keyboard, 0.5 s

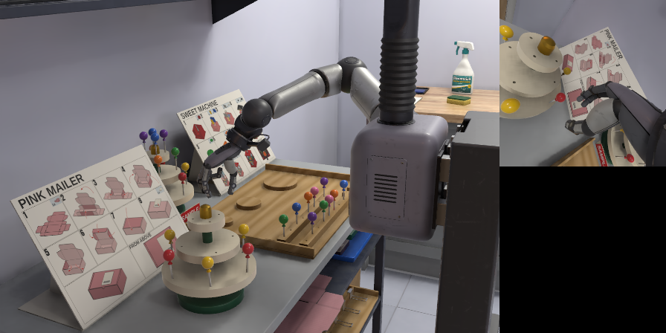R -87 477 1228, 0 100 -3, -98 -1 -19, 38, tips 13 14 105, 20 65 106, 5 64 105, -8 34 53. Base. Camera 676, -1 32 95, 100 3 0

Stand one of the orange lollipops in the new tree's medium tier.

> d76 r10 w81 ring 0 0 1
